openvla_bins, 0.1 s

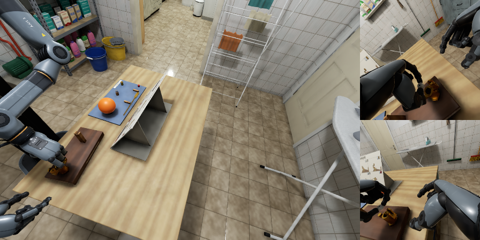R -484 266 501, 5 -19 98, 94 33 1, 40, tips 17 7 124, 27 85 125, 6 44 75, -13 40 67. L -472 163 578, -13 61 78, -96 -28 5, 4, tips 18 -31 108, 25 -58 109, 6 -44 65, -13 -42 58. Base. Camera 1510, 13 -61 -78

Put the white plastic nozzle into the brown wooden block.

128 128 128 128 128 128 107 128 128 128 128 128 128 128 128 128 128 128 128 128 128 128 128 128 128 0 128 128 128 128 128 128 128 128 128 128 128 128 128 128 128
